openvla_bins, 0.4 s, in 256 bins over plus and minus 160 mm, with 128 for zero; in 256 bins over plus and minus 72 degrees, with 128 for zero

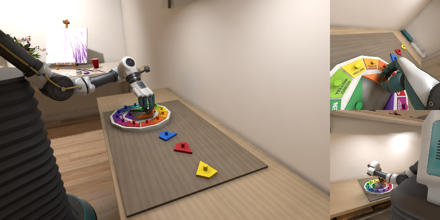R -80 0 888, 5 93 37, 70 23 -67, 5, tips 14 35 124, 24 55 126, 6 56 125, -10 41 63, -22 40 57. Base. Camera 407, -3 -92 -39

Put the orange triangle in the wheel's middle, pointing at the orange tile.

128 129 127 128 128 128 0 128 128 128 128 128 128 128 128 128 128 128 128 128 128 128 128 128 128
